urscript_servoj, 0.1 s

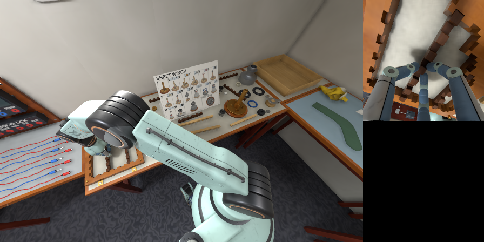R joints -43 52 71 -7 52 143, 434 431 30, 0 0 -100, -10 -99 0, 16, tips 0 -17 147, 14 8 147, -12 8 147. Torso joints 276. Base. Camera 34 176 693, 48 -27 -83, -48 -88 0
servoj([-0.7562, 0.9117, 1.2330, -0.1216, 0.9048, 2.5016])
rq_move(227)
set_thumb([0.000, -0.017, 0.147])
set_index([0.014, 0.008, 0.147])
set_middle([-0.012, 0.008, 0.147])
set_torso([0.276])
set_base([0.000, 0.000, 0.0000])

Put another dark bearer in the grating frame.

servoj([-0.7555, 0.9180, 1.2328, -0.1220, 0.8985, 2.5018])
rq_move(253)
set_thumb([0.000, -0.014, 0.146])
set_index([0.012, 0.005, 0.146])
set_middle([-0.011, 0.006, 0.146])
set_base([0.000, 0.000, 0.0001])
